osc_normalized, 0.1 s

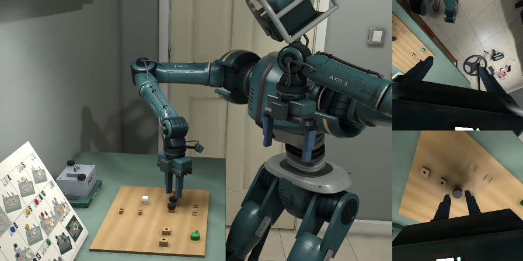R 340 -161 54, 0 -1 -100, -11 99 -1, 35. L 308 249 314, 0 0 -100, 0 100 0, 110. Base. Camera 1094 943 671, -58 -76 -30, -80 59 3

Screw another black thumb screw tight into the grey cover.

[0.003, -0.005, -0.045, 0.000, 0.000, 0.000, 0.37, 0.000, 0.000, 0.000, 0.000, 0.000, 0.000, -1.00, 0.000, 0.000, 0.000]
